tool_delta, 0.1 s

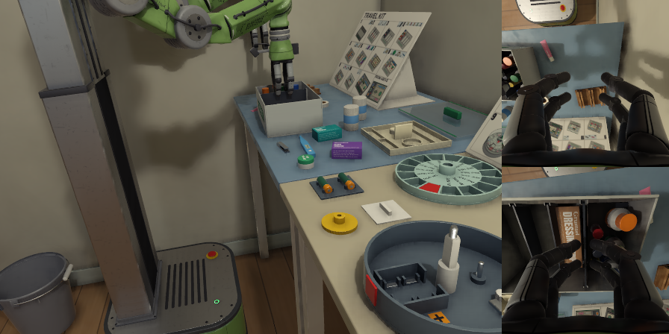R 73 259 1122, -1 100 1, -9 -1 100, 12, tips 18 -14 146, 18 14 146, -18 14 146, -18 -15 147. L 17 152 1376, 0 100 -1, -7 1 100, 45, tips 19 30 147, 18 -30 146, -18 -31 146, -18 31 147. Base. Camera 1147, -4 41 91, 99 11 0

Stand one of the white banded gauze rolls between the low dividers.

R500499481500500500501t500500500i500501501m500500500r500500500 L500500500500500500499t500500500i500500500m500500500r500500500 B500500500
